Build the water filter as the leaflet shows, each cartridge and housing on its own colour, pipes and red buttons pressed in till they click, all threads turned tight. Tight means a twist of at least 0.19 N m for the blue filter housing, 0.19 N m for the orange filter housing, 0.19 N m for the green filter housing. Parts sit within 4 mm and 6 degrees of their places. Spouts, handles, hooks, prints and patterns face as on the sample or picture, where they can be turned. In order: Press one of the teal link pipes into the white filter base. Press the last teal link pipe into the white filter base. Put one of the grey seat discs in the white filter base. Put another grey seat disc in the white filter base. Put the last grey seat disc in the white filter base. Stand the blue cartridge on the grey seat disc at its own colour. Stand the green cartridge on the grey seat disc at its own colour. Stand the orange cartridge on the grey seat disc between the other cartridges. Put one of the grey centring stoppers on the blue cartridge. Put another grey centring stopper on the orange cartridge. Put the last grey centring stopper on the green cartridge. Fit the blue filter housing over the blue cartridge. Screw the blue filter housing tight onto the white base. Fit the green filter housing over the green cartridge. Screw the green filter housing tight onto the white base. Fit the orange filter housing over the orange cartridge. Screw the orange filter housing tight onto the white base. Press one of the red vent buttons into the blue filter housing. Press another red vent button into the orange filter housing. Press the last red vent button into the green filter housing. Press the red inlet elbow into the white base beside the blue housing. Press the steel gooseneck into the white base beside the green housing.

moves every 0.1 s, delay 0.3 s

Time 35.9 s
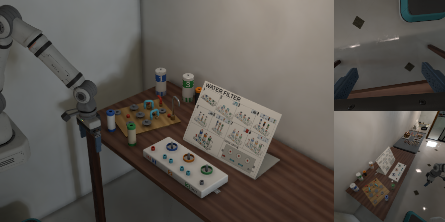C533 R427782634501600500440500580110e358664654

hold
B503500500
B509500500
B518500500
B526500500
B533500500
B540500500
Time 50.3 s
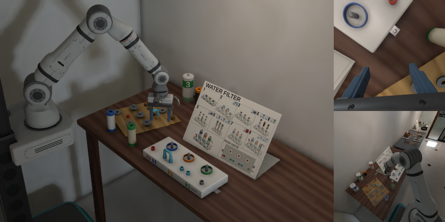C533 R493813724499600499400499506067e433685711

R492504543500482500500
R492504542500482500500
R492505542501481500500
R493508541501482500500
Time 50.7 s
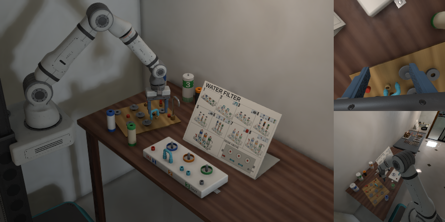C533 R490815743499600499403499478067e432686721

R493511539501483500500
R494513531501487500500
R497511521500491500500
R498507510500495500500
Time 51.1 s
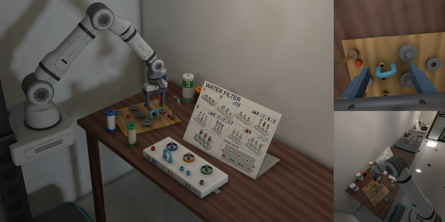C533 R487818761500600499412499452067e431690731

hold
hold
hold
R500507498501501497500
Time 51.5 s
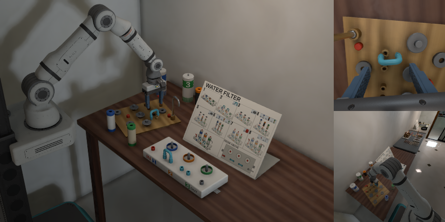C533 R485822769500600499419499442067e432694738

R500515496502502494500
R500517497
R501515499
R501516500
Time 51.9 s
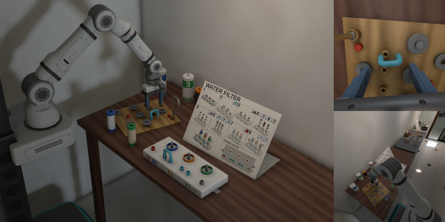C533 R485824768503600500418502443067e432694738

R501516500500500500460
R500510500500500500460
R500505500500500500460
R500501500500500499460
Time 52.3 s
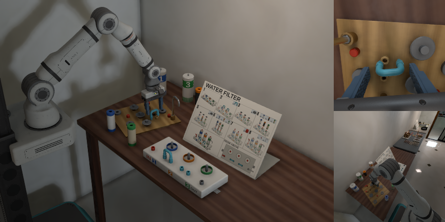C533 R486831768505600501418504443067e434698739

R500500500500500499460
R500500500500500500490
R500500500500500500490
R500500500500500500490
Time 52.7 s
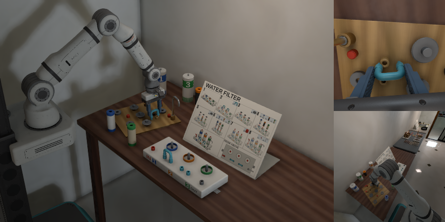C533 R486834768505600501418505443050e436700740

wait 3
R500490499
R501479498
R502471491500503500500
R505470482500506501500
R509476469501511501500
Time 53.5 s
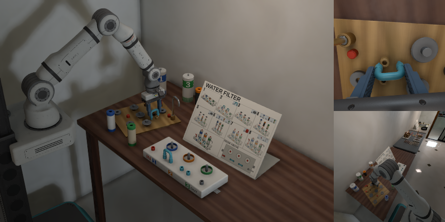C533 R486832768505600501418505443049e435699739

R513484458501516501500
R515490451500518501500
R515491449500518501500
R515492449500518500500
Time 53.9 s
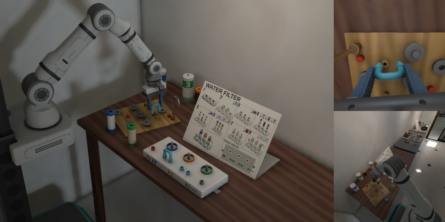C533 R488820760505600501413505451049e432691732

R515491449500518500500
R515491450500518501500
R516492450500518501500
R516492449500518501500
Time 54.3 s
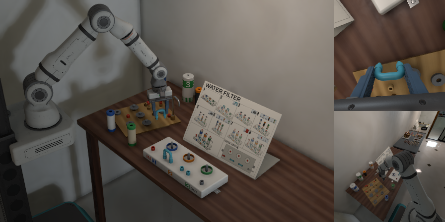C533 R495816738504600501403504477049e434687719

R515492449500519501500
R515491449500519500500
R515492449499518500500
R516492450499518501500
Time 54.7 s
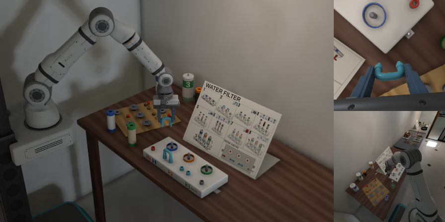C533 R501813716503600501400503504049e436687707

R515492450500518501500
R515492449500518500500
R515493449500518500500
R516499450499518501500
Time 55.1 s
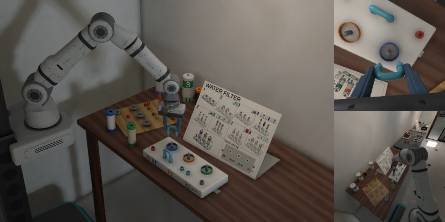C533 R508809694502600500405502532049e438688695

R516506451499517501500
R514517455500516500500
R511524461500514500500
R509523471499511500500
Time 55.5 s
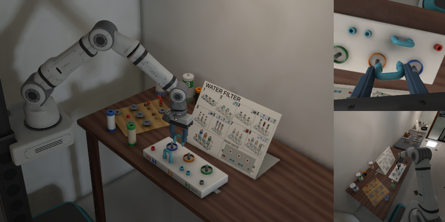C533 R515806671501600500417501557049e441692684

R506517481499507500500
R503509490
R501503497500501500500
R500500500
